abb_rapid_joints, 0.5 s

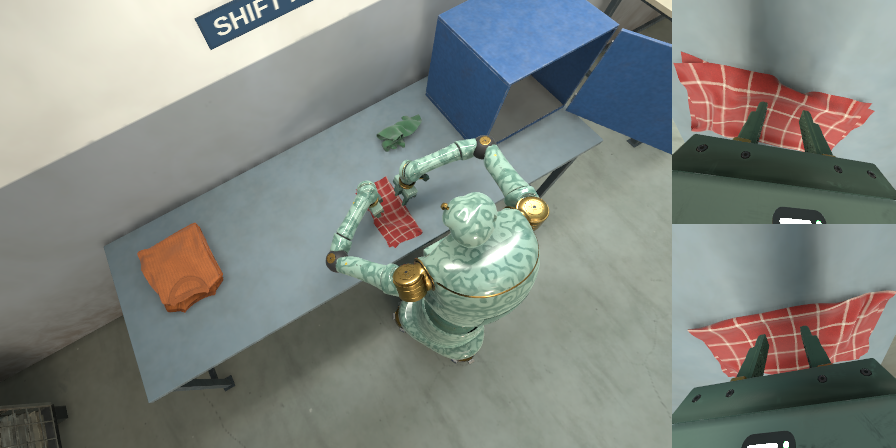R joints 99 15 -96 95 115 -89 16, 478 18 63, -1 16 -99, -100 -1 1, 46. L joints 70 37 -58 108 116 -124 16, 485 146 64, -1 -16 -99, 100 2 -1, 46. Torso joints 244. Base. Camera -107 479 1547, 39 -9 -92, -47 -87 -11
T_ROB_R: MoveAbsJ [99.1,14.5,-95.9,94.7,114.9,-88.9,15.7], vmax, fine, tool0;
T_ROB_R: g_MoveTo 45.5;
T_ROB_L: MoveAbsJ [69.7,36.7,-58.0,108.2,116.4,-124.0,16.3], vmax, fine, tool0;
T_ROB_L: g_MoveTo 46.0;
Set_torso [243.6];
Set_base [0.0,0.0,0.0];

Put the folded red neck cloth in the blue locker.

T_ROB_R: MoveAbsJ [96.1,14.0,-97.2,95.0,110.6,-86.7,16.4], vmax, fine, tool0;
T_ROB_L: MoveAbsJ [69.7,36.8,-58.0,108.4,116.2,-123.9,16.3], vmax, fine, tool0;
Set_base [0.0,0.1,0.0];
